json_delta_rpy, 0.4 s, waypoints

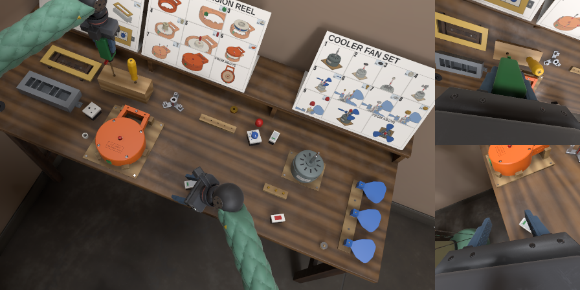R 670 -23 101, 7 72 -69, 99 -11 0, 72. L 960 408 237, 0 0 -100, 10 -99 0, 42. Base. Camera 350 -184 1201, 42 10 -90, 41 -91 9

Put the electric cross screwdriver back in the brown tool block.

{"right": {"position": {"x": 0.1, "y": 0.1, "z": -0.1}}, "left": {"position": {"x": -0.4, "y": 0.3, "z": -40.1}, "rotation": {"roll": 0.0, "pitch": 0.0, "yaw": 0.2}, "grip": 0.29}}
